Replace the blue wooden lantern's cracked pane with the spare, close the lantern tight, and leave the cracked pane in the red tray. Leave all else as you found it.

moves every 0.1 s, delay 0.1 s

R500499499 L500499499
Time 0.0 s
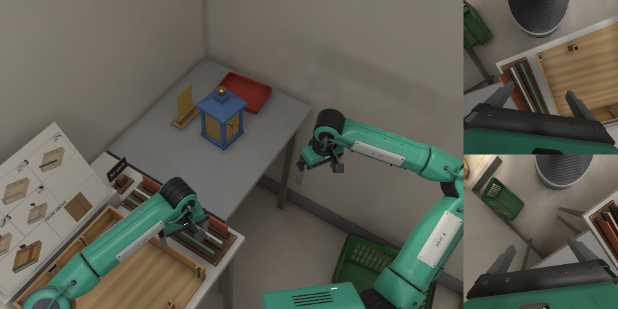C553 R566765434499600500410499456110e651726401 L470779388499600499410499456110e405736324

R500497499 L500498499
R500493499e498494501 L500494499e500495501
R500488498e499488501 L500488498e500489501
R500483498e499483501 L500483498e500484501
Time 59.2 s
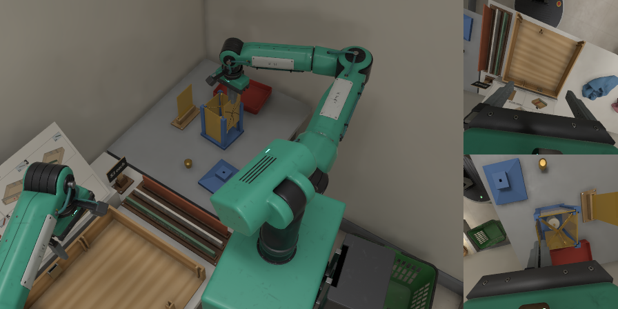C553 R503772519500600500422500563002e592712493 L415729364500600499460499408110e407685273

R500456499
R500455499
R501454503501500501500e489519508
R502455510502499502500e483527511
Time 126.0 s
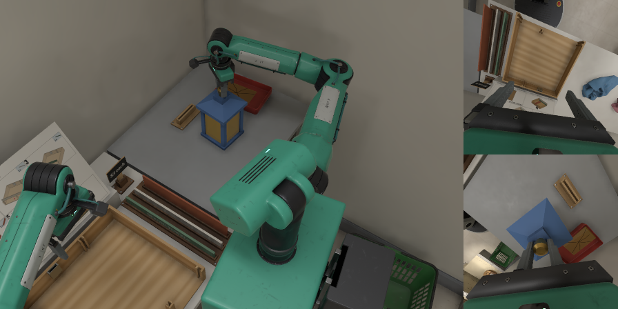C553 R493771527500600501464500593029e581728499 L415729364500600499460499408110e407686273

R501500498500539501500
R501501498500539501500
R501501498501538500500
R501502498500538500500
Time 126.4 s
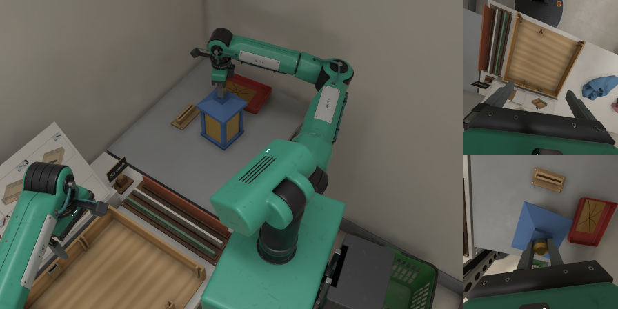C553 R493771527500600500522500598029e582728499 L415729364500600499460499408110e407686273

R501502498500539500500
R501503498501539500500
R501503498501538500500
R501504498500538500500
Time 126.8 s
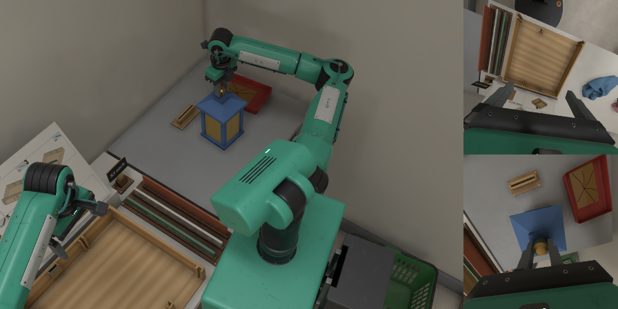C553 R493771527500600501572500569029e582728499 L415729364500600499460499408110e407686273

R501504498500539500500
R501504498500539500500
R501505498500538500500
R500505498500538500500
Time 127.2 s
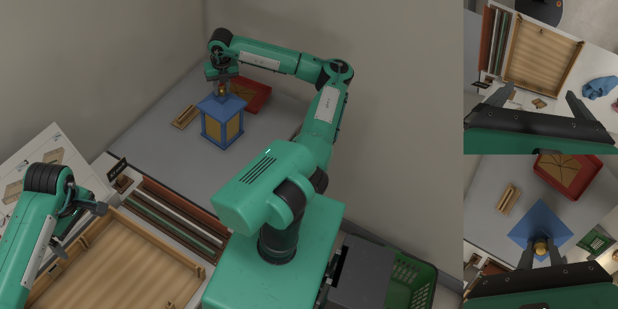C553 R493771527500600501598500518029e582728499 L415729364500600499460499408110e407686273

R500506498500538500500
R500506498500534500500
R500506498500531500500
R500506498500529500500
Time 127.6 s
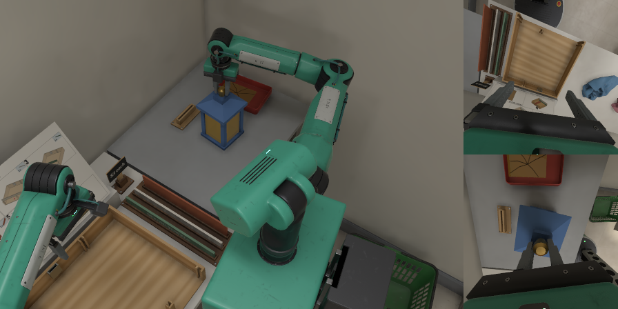C553 R494771527500600501594500466029e581728499 L415728364500600499460499408110e407686273

R500506498500528500500
R500506498500528500500
R501506499500527500500
R501506499500517500500
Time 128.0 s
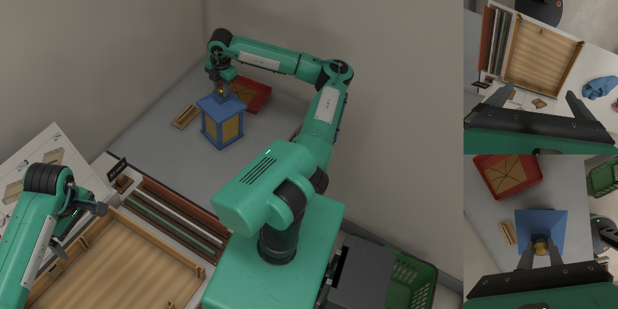C553 R493771527500600501569501428029e581728499 L415729364500600499460499408110e407686273

hold
hold
hold
R501502498
R501500498500501500531
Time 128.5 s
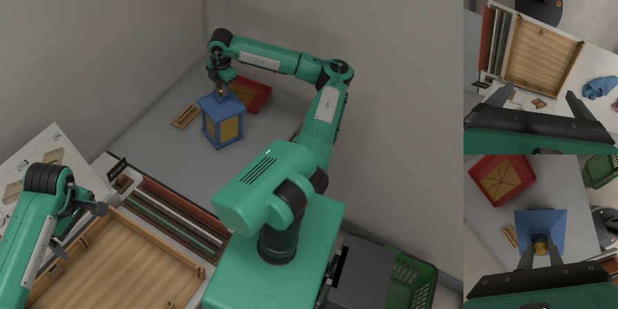C553 R493771527500600501566501424029e581728499 L415729364500600499460499408110e407686273

R501499498
hold
R501498498
R501497498
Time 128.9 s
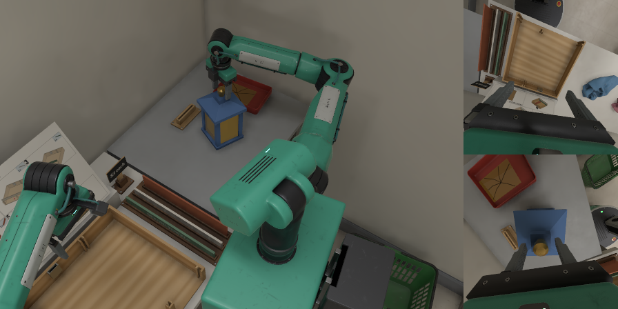C553 R493771527500600501565501424060e582728499 L415728364500600499460499408110e407686273

R501492499
R501484499
R501472497
R502462494
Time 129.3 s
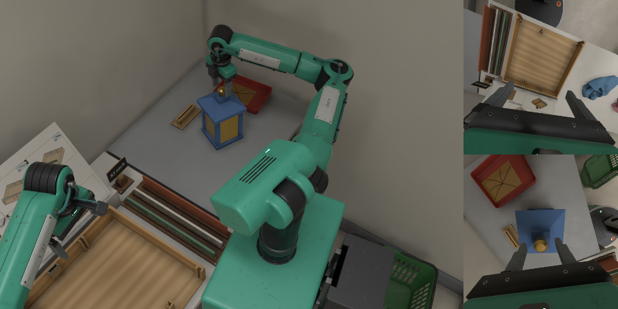C553 R494766527500600501565501424060e581728499 L415728364500600499460499408110e407686273

R508463484
R516470473
R523479464e529463486
R526487458e534460480
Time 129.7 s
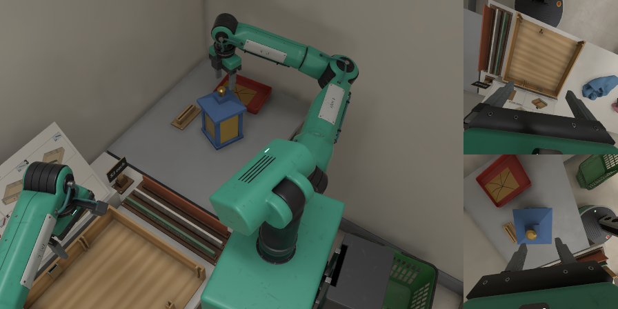C553 R498753519500600501565501424060e584724498 L415729365500600499460499408110e407686273

R526491456e532462477
R523493460
R517495471
R511496481
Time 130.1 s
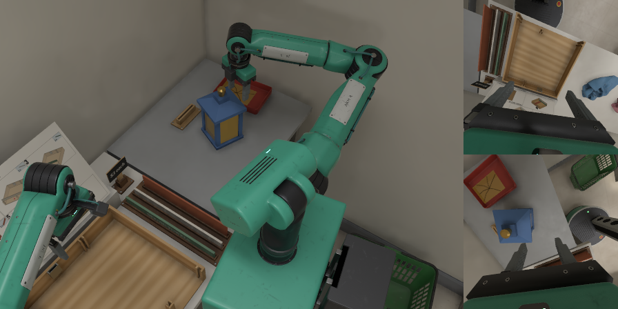C553 R509749502500600501565501424060e599707488 L415728364500600499460499408110e407686273

R505498491
R502499496
hold
hold
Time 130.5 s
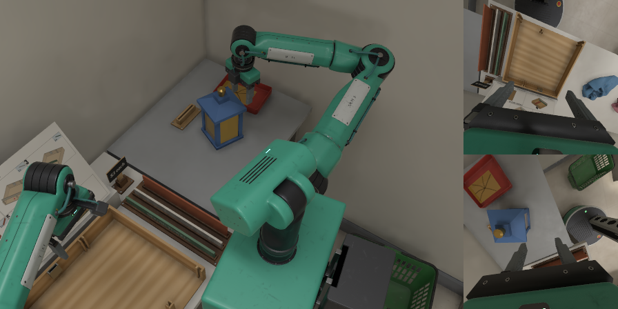C553 R511749499500600501565501424060e602704485 L415729365500600499460499408110e407686273

hold
hold
hold
hold
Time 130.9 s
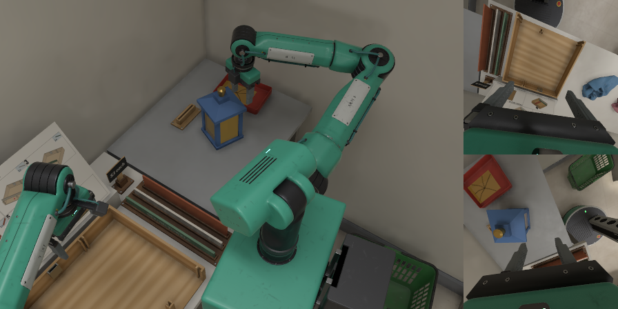C553 R511749499500600501565501424060e602704485 L415729364500600499460499408110e407686273

hold
hold
hold
hold
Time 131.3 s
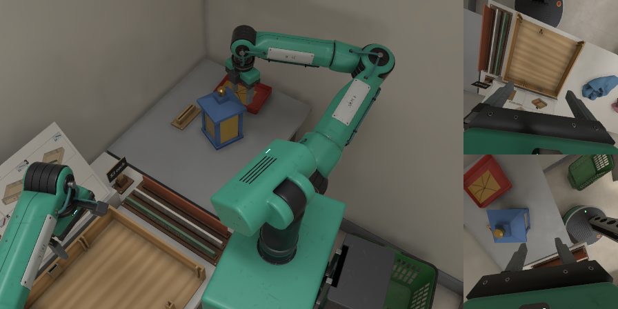C553 R511749499500600500565501424060e602704485 L415729364500600499460499408110e407686273

done
